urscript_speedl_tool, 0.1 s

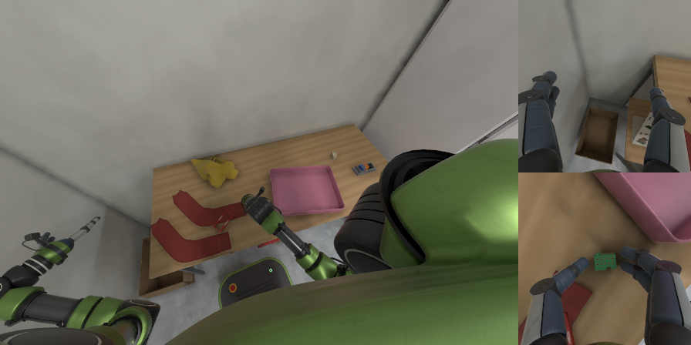R -5 787 322, 22 94 27, 82 -3 -57, 45, tips 0 -32 145, 12 31 146, -12 31 147. L -689 650 178, -39 51 76, 89 2 45, 126, tips 0 75 145, 12 -74 147, -12 -74 147. Base. Camera 821, 0 83 55, 100 0 0

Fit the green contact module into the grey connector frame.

speedl(in_tool([0.000, 0.000, 0.000, 0.00, 0.00, 0.00]), a=5) # right
rq_move(173) # right
set_thumb([0.000, 0.036, 0.000]) # right
set_index([0.000, -0.041, 0.001]) # right
set_middle([0.000, -0.041, 0.004]) # right
speedl(in_tool([0.000, 0.000, 0.000, 0.00, 0.00, 0.00]), a=5) # left
rq_move(0) # left
set_thumb([0.000, 0.000, 0.000]) # left
set_index([0.000, 0.000, 0.000]) # left
set_middle([0.000, 0.000, 0.000]) # left
set_base([0.000, 0.000, 0.00])
